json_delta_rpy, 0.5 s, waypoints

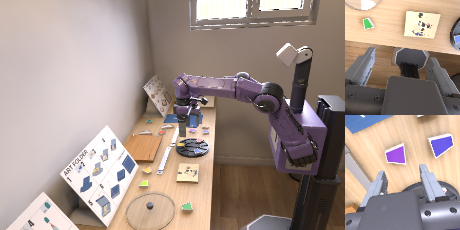R 599 -329 79, 0 1 -100, -99 14 0, 59. L 549 207 318, 0 0 -100, 0 -100 0, 94. Base. Camera 357 1144 816, 23 -88 -41, -97 -23 -6

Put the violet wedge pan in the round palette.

{"right": {"position": {"x": 10.6, "y": -17.6, "z": -14.2}, "rotation": {"roll": -0.6, "pitch": -0.4, "yaw": -3.0}}, "left": {"position": {"x": -0.3, "y": 0.4, "z": 0.3}}}
